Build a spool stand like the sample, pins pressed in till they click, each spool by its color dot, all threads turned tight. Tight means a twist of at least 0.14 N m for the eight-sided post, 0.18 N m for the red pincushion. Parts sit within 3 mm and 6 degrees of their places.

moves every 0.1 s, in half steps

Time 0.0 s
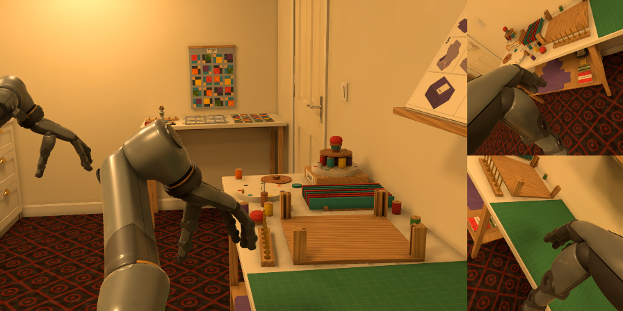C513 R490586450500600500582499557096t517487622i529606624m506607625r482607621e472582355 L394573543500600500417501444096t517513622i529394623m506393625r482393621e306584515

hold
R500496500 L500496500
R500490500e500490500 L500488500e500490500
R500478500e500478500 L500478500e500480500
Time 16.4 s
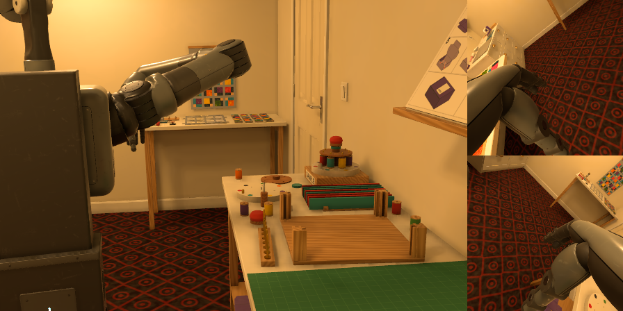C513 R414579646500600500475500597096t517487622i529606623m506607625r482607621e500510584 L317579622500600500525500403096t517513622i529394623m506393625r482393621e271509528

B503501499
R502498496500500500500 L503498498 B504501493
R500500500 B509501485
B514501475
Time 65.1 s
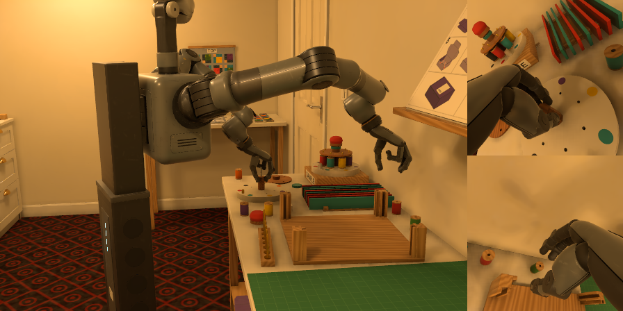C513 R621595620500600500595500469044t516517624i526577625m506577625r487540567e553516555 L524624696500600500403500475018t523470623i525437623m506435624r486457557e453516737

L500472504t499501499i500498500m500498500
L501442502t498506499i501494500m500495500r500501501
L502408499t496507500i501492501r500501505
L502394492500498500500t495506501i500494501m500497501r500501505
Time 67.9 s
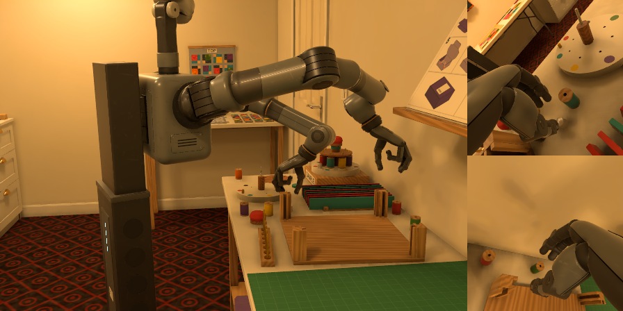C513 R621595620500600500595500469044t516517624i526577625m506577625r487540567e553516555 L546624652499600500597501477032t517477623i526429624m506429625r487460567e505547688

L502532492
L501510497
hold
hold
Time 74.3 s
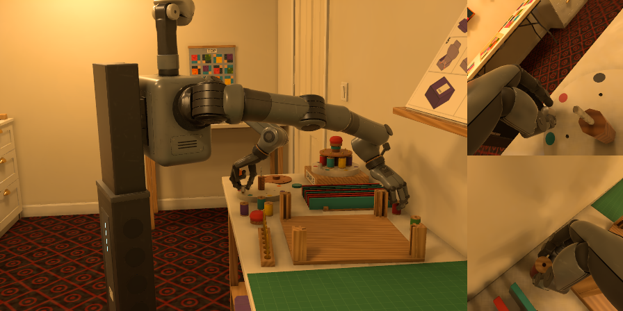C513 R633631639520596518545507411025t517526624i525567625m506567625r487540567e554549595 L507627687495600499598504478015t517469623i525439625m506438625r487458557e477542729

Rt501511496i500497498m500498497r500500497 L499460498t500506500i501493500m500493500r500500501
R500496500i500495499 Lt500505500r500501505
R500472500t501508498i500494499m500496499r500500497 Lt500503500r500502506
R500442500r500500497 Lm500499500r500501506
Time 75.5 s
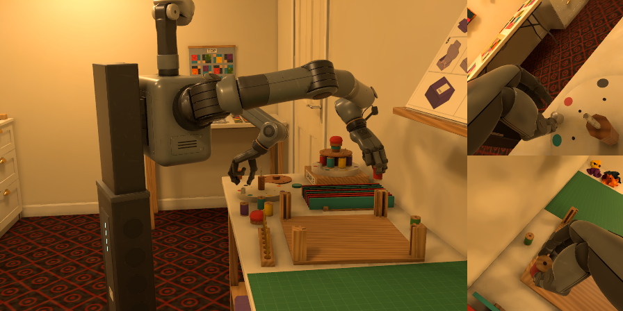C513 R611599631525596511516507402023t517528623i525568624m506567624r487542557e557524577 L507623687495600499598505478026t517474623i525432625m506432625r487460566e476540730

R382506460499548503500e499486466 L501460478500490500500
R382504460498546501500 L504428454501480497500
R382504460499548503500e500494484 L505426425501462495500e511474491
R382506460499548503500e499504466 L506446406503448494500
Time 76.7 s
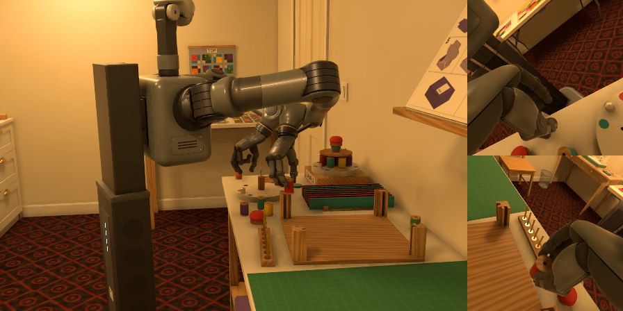C513 R537600603522596485424508435023t517528623i525568624m506567624r487542557e554524552 L509606664500600500598500521026t517474623i525432625m506432625r487460566e480535727

R393508463500546504500e485508453
R408512468500540504500
R441526481499526503500
R473538490
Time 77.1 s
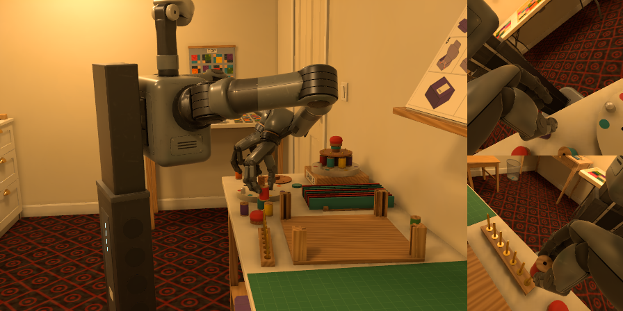C513 R521604597517597481411507455023t517528623i525568624m506567624r487542557e552526544 L508606663500600500598500521026t517474623i525432625m506432625r487460566e480535727

R492528498
R498510501
hold
R500500500
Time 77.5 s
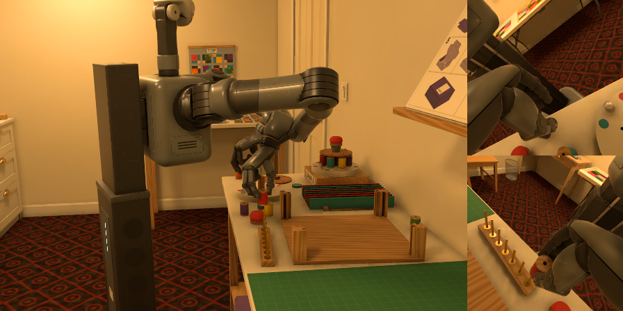C513 R520607597517597480411506455023t517528623i525568624m506567624r487542557e552528545 L509606664500600500598500521026t517474623i525432625m506432625r487460566e480535727

Rt500508499r500501499
R502502499501500502500
R504504500500500504500
R505504497500500504500
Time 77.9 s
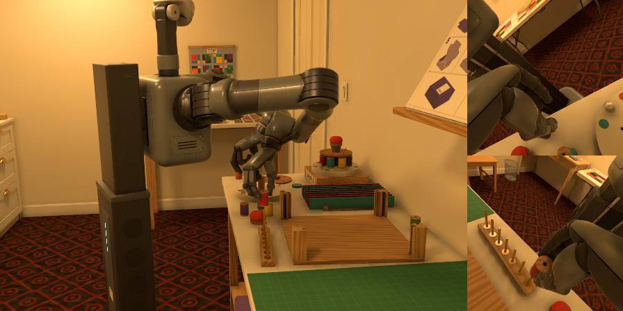C513 R521608597515597481411505455023t516527624i525567624m506567624r486543556e552528544 L509606664500600500598500521026t517474623i525432625m506432625r487460566e480535727

R503506498500500504500
R502512499
R502520499
R502532499
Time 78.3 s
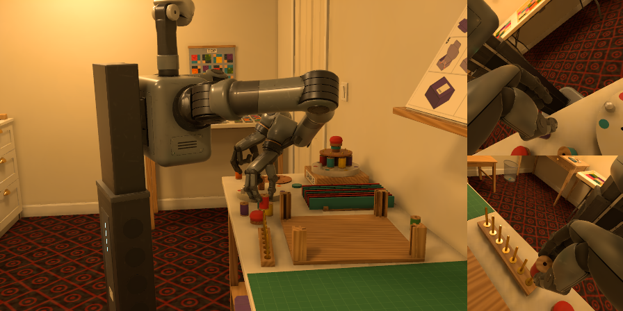C513 R521611597513597481411503455023t516527624i525567624m506567624r486543556e552529544 L509606664500600500598500521026t517474623i525432625m506432625r487460566e480535727

R500542500
R497552499
R500558500
R500554500
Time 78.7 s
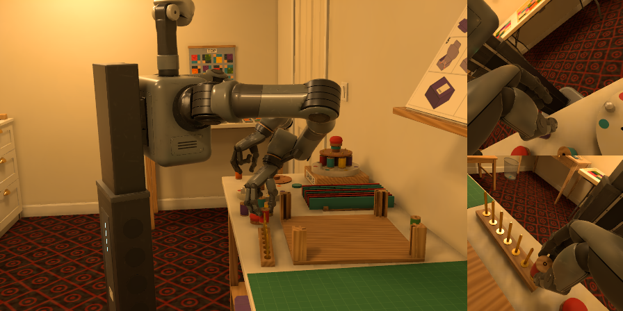C513 R521622597513597481411503455023t516527624i525567624m506567624r486543556e554535547 L509606664500600500598500521026t517474623i525432625m506432625r487460566e480535727

R499542498
R500522500
hold
R500500500500500500500
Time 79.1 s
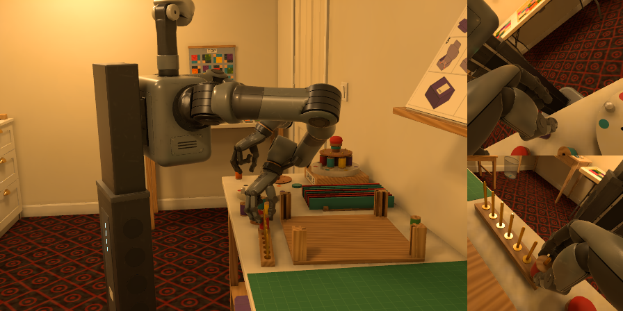C513 R521626597513597481411503455023t516528624i525567624m506567624r486543556e554538549 L509606664500600500598500521026t517474623i525432625m506432625r487460566e480535727

R500500500
hold
Lt500504501i501494501m500504497
Lt500516502i502482502m500516486
Lt500529501i503471501m500521471
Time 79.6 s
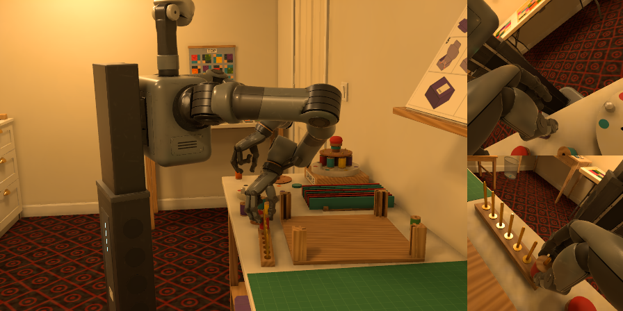C513 R521626597513597481411503455023t516528624i525567624m506567624r486543556e554538549 L509606664500600500598500521032t517479624i526425626m506438620r487460566e480535727

Lt500532498i503471498m500518461
Lt500523496i502481496m500508467
Lm500503484
Lm500501494
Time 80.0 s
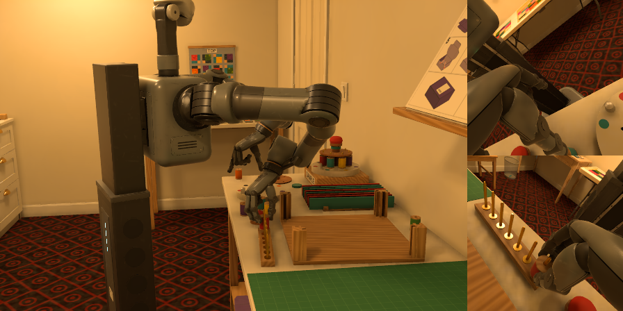C513 R521626597513597481411503455023t516528624i525567624m506567624r486543556e554538549 L509606664500600500598500521066t517510623i529398625m506456580r487460566e480535727

Lm500500496
hold
Lm500500498
hold
Rt502509498
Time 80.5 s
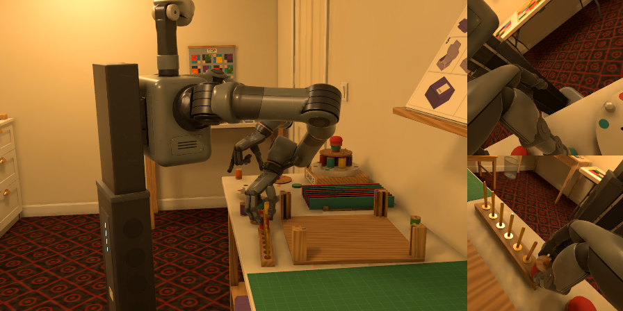C513 R521626597513597481411503455023t516528624i525567624m506567624r486543556e554538549 L509606664500600500598500521069t516512622i529398625m506456575r487460566e480535727

hold
hold
hold
R500500500500498500500t501507498i500495499m500498499 Lt500491502i500501500
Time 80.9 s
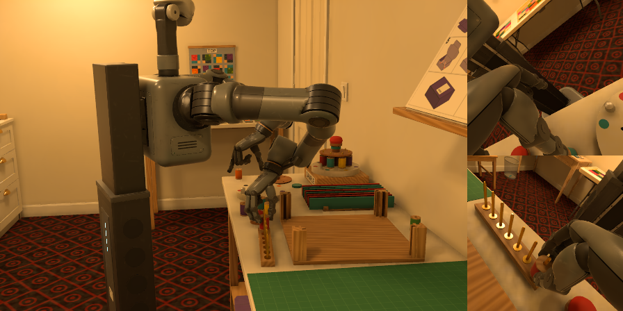C513 R521626597513597481411503455023t517528624i525567624m506567624r486543556e554538549 L509606664500600500598500521068t516512622i529398625m506456575r487460566e480535727

Rt500503500i500498500m500499500 Lt500485502i499506500
Rt500499500i500501500m500501500 Lt500484498i499510500
R500496500t500499500i500501500m500501500 Lt500487492i499509499
R500472500t500498500i500502500m500502500 Lt501488486i500509494
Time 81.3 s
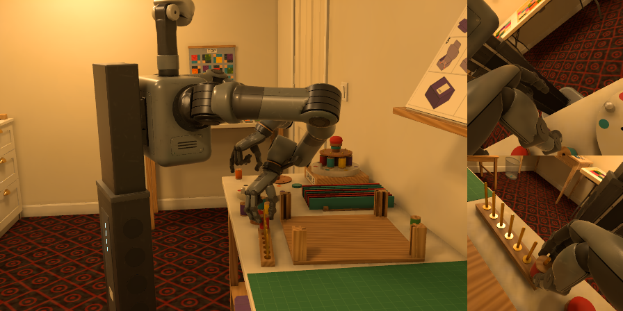C513 R521626597513597481411503454026t516526624i526569625m506568624r486543556e554538549 L509606664500600500598500521043t517492618i527410625m506456575r487460566e480535727

R502440499t500498500i500502500m500503500e494460485 Lt500489487i499511487
R513412499t500494500i500505500m500505500r500500501 Lt500489492i499511485
R532402500501496502500r500499505 Lt500489497i499510490
R558428497502474503500m500503500r500497506 Lt500489499i499510496
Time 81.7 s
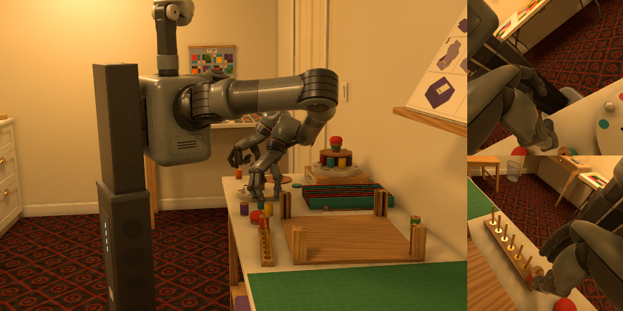C513 R524610597513597482412503453035t516521624i526573625m506573624r486543558e552529544 L509606664500600500598500521024t517480608i527424610m506456575r487460566e480535727

R583462491505452504500r500498507 Lt500489500i499509499
R606486492506442506500r500499505 Li499511500
R621494490504442507500r500500504 L502500496t500504499i500501499
R627496489504440507500 L504504475500496500500t500508500i500502500
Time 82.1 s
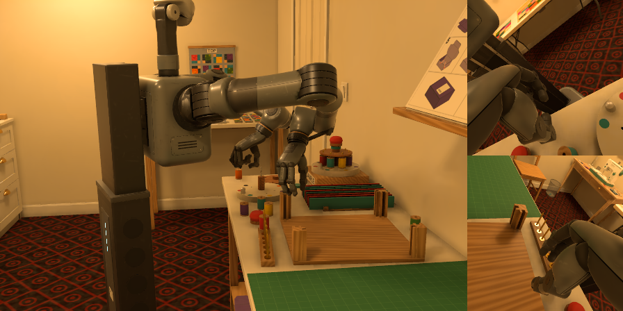C513 R549604595514599492439502420038t516520624i526574625m506574624r487540566e551525543 L509606663500600500598500521012t517473608i526434609m506456575r487460566e481535727

R628498491504440507500e502488511 L509506448498490501500t500502500i500503500
R630498490502440508500r500500501e503486512 L515510418499486503500
R630498490501440506500e503488512 L520512398500482504500t500496500
R630498490501440506500 L519512390499480505500t500495500
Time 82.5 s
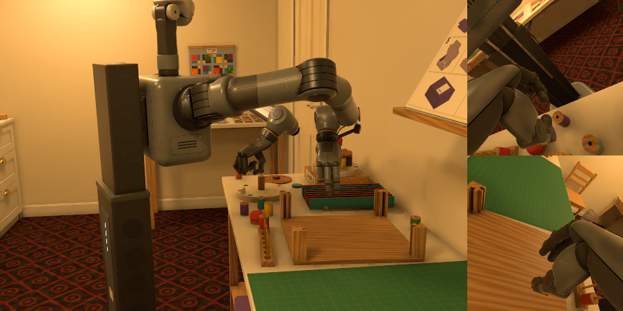C513 R576603594509600499479501402038t516520624i526574625m506574624r487540567e551522544 L512608645497600500595503532010t517473608i525437609m506456575r487460566e490539718

R628498491500440507500 L520512387498480504500t501498499i500503499
R628496491500440507500 L520514387497478502500t500499500i500501500
R628496491499440505500 L520514387497478502500t500501499i500501499
R627498492497440506500 L520514387497480502500t500498499i500502499m500500499r500500499
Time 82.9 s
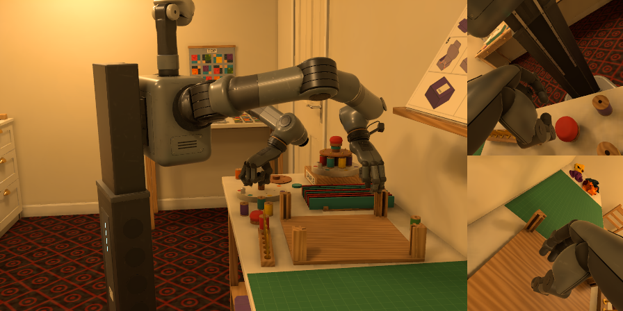C513 R603602592503600501522501402038t516520624i526574625m506574624r487540567e552522547 L517611620494600498589506546007t517471607i525439608m506456575r487460566e500546703

R618502492497442506500 L520512387495480503500t500498500i500499500m500500501r500500501
R584514493498460504500 L521512389495478503500
R546524496497478499500 L520514394497480502500m500500501r500500501
R520520498 L513524426498486501500
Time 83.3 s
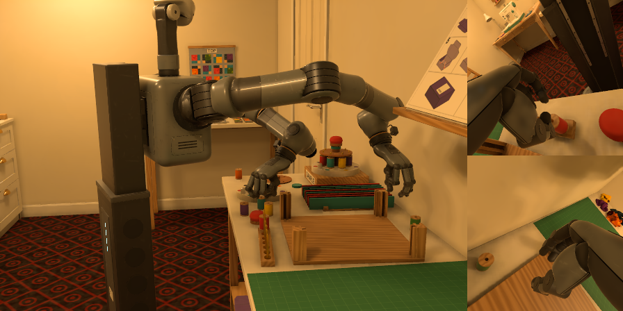C513 R618605591499600500545500411038t516520624i526574625m506574624r487540567e554524550 L521614597492600495581510558006t517469608i525438609m506456575r487460567e506551686

L507530459497492499500
L503522485497496499500
hold
L500500500
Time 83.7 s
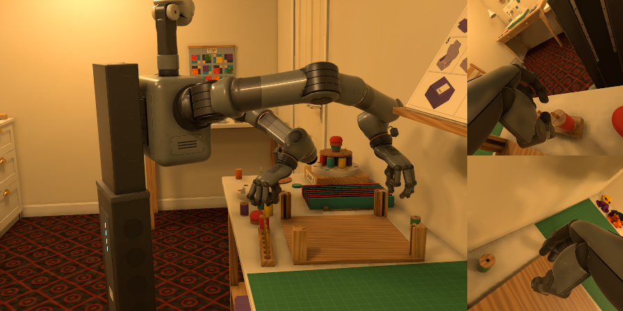C513 R618606591500600500545500411038t516520624i526574625m506574624r487540567e554525551 L521618594491599494580511560005t517469608i525438609m506456575r487460567e506554681

hold
hold
Rt500496501i500504501m500496498
Rt500487501i501515502m500484488
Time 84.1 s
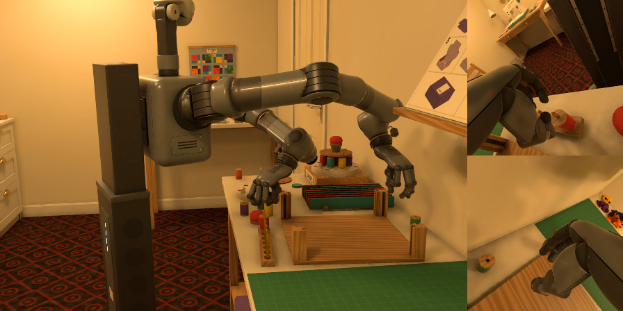C513 R618606591500600500545500411040t516517624i526577626m506571623r487540567e554525551 L521618594492599494580510560005t517469608i525438609m506456575r487460567e506554681

Rt500476500i502524500m500472469
Rt501473498i503525498m500477460
Rt501480497m500488466
Rm500497486
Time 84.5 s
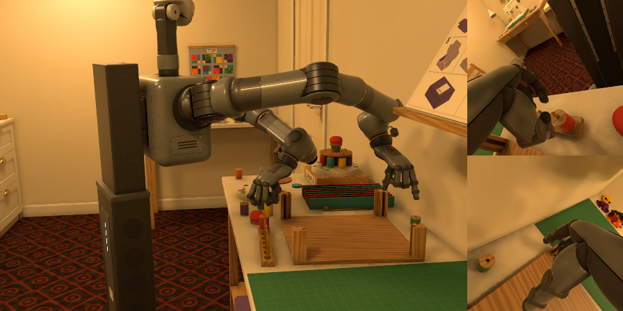C513 R618606591500600500545500411068t517489623i529604624m506544579r487540567e554525551 L521618594492599494580510560005t517469608i525438609m506456575r487460567e506554681

Rm500499494
Rm500500497
R501504502502500499500t500502501i499493501 L500502500
R517524509505500493500t500508501i499488501m500500498 L500516500
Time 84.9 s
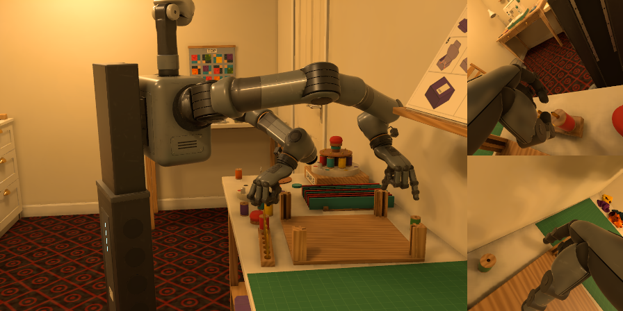C513 R619607592501600501545500411067t517489622i528600625m506544576r487540567e554525551 L521618594492599494580510560005t517469608i525438609m506456575r487460567e506554681

R532548516507500484500t500511502i499486499 L498528501
R551574524512500477500t500511501i499488494 L500534500
R561588530515500470500t500510497i499488487 L500530500
R553578527513500474500t500511491i500490486 L500518500
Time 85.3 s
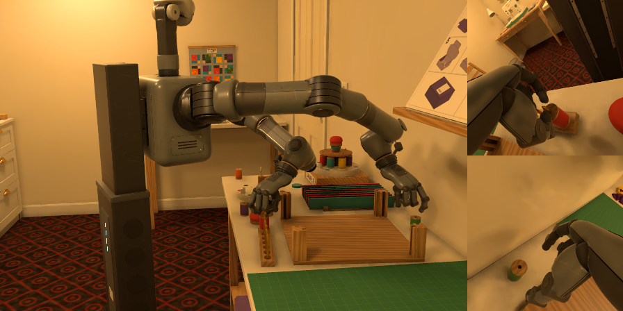C513 R630623597518598509545500411042t517504622i527581615m506544575r487540567e556533557 L521625594492599494580511560005t517469608i525438609m506456575r487460567e505557680

R537558520510498481500t500512486i500497493
R520528511506500487500t500509491i500501500
R506508503t500503501i500496499m500500499r500500499
R502498499501500497500t500502496i500497497m500501500r500499500
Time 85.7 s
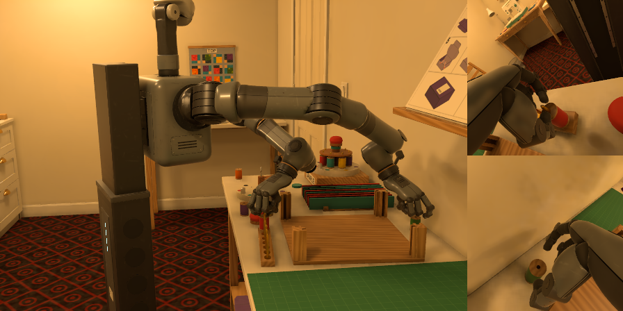C513 R634628600524596513545500411031t517513614i527577611m506544574r487540566e557539561 L521625594492599494580510560005t517469608i525438609m506456575r487460567e505558680

Rt500500499i500499500m500501500r500500499
R500500500t500504496i500498499m500500498r500500498 L500500500
Rt500500498i500500499m500499500r500500501 Lt500497500i500502500
Rt500500501i500498498r500500501 Lt500495500i500505500
Rt500499498i500502500 L500502500
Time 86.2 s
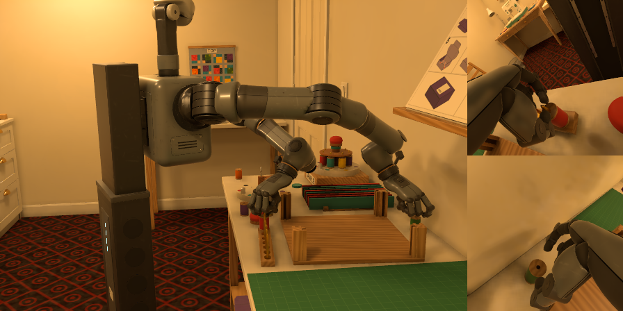C513 R634628600525596513545500411028t518516610i527576609m506544574r487540566e557539561 L521625594492599494580510560004t517468608i525439609m506456575r487460567e505558680

Lt500497500i500505500
Lt500498500i500505500
Lt500498500i500505500
Lt500502500i500501500
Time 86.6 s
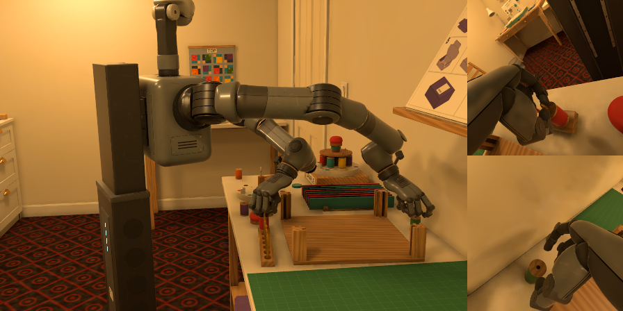C513 R634628600525596513545500411029t518515608i527578609m506543574r487540567e557539561 L521625594492599494580510560000t517464608i525446609m506456575r487460567e505558680

Lt500499499i500501499m500500499r500500499
Lt501496498i500503498m500500497r500500497
Lt501494497i500504497
Lm500500497r500500497
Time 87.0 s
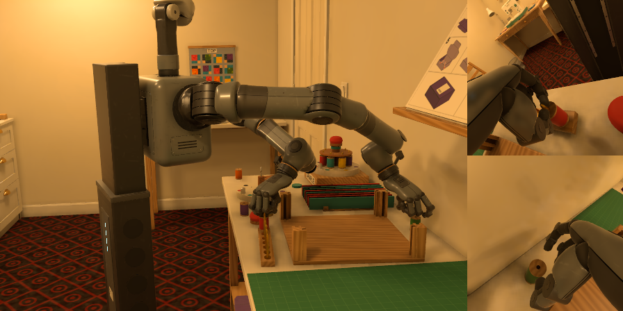C513 R634628600525596513545500411029t518515608i527578609m506543574r487540567e557539561 L521625594492599494580510560000t517464607i525446608m506456573r487460565e505558680

Lt501494498i500505498m500500497r500500497
Lm500500497r500500497
Lm500500497r500500497
R500502500 L498498501t501497499i500503498m500500497r500500497
